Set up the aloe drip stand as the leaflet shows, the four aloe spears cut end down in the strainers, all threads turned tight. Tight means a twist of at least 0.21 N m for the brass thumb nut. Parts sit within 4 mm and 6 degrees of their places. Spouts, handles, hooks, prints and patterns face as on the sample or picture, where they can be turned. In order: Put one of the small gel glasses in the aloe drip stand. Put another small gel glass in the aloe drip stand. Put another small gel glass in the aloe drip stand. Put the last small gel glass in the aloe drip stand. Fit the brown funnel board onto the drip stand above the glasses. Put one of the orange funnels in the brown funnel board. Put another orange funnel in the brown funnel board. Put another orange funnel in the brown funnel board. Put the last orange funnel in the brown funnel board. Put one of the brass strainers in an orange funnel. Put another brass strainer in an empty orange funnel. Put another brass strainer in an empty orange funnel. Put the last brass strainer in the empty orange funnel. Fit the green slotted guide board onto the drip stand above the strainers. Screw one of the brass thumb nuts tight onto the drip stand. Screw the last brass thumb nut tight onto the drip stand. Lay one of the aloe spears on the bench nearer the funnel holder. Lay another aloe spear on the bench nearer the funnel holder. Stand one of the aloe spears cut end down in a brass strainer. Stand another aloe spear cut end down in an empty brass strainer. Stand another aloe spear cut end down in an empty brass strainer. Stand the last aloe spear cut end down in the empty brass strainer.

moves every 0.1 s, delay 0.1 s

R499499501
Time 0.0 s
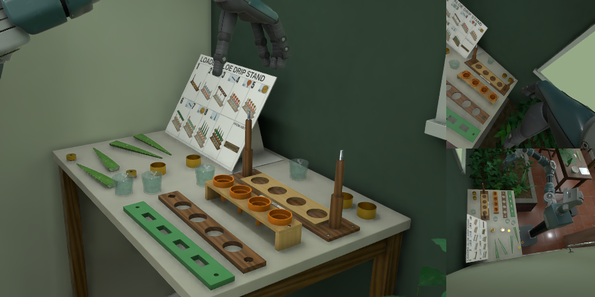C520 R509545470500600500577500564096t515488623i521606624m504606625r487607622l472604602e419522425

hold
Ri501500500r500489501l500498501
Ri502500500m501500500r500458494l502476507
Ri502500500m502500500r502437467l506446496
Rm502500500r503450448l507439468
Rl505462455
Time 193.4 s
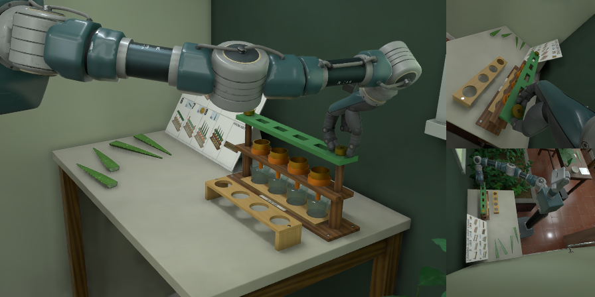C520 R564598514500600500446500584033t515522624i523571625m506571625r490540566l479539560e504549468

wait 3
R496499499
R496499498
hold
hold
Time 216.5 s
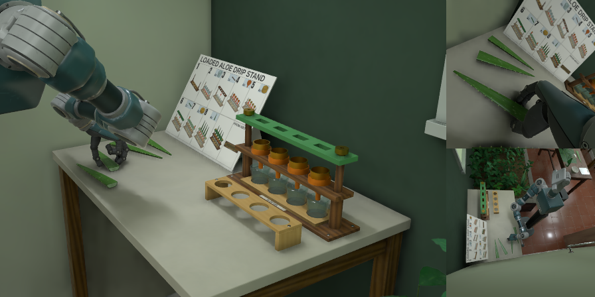C520 R416645608500600499587500549039t515519624i524573625m506573625r490540566l479539560e449591534

Rt500504500i500495500m500496500
Rt500505500i500495500m500496500
Rt500505500i500495500m500496500
Rt500505500i500495500m500496500
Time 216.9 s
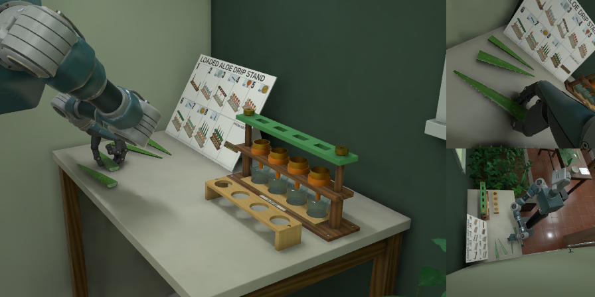C520 R415645608500600499587500549030t515522625i524567625m506569625r490540566l479539560e449591534

Rt500506500i500498500m500496500
Rt500501500i500501500m500496501
Rt500506498i500497499m500499499r500500499
Rt501510498i499495499m500498499r500500497l501500498
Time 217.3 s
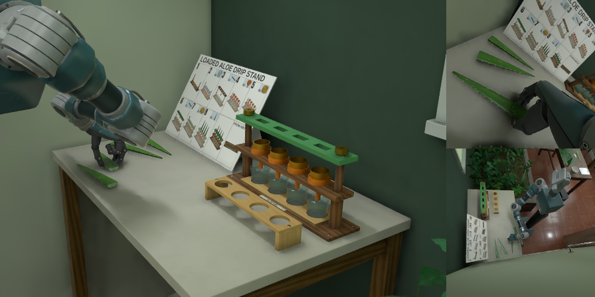C520 R415645608500600499587500549027t515524625i524565626m506565626r490540566l479539560e449591534

Rm500498498l501500497
Rr500500497
Rm500497499r500500497l501500497
Rr500500497
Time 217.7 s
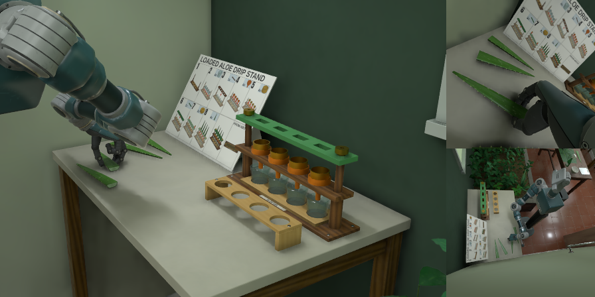C520 R416645608500600499587500549025t515525625i524564626m506566625r490540564l479539557e449591534

Rr500500497l500500498
R499498499
R499492499r500501498l500501498
R501483498500498500500
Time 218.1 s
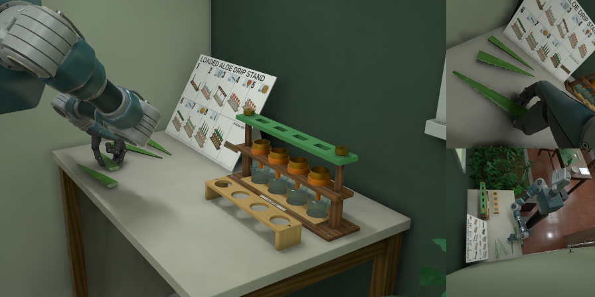C520 R416644608500600499587500549025t515525625i523564626m506566625r490540560l479539555e449591534

R505475495500496500500e517490500
R512475489500492500500r499501499l500501499
R521483483500486500500
R526492479500483500500
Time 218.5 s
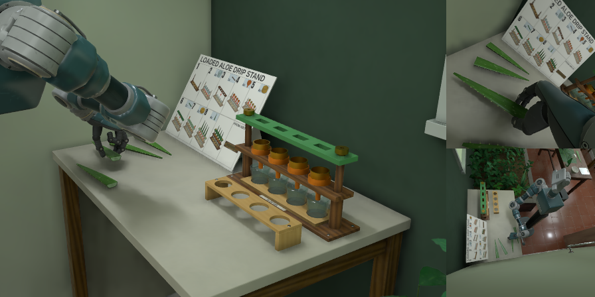C520 R417637607500600499585500552025t515525625i523565626m506566625r490541559l479540553e456588533

R527497477500482500500
R527499477500481500500e542488468
R527500477500481500500e540485466
R527500478500482500500e537485464
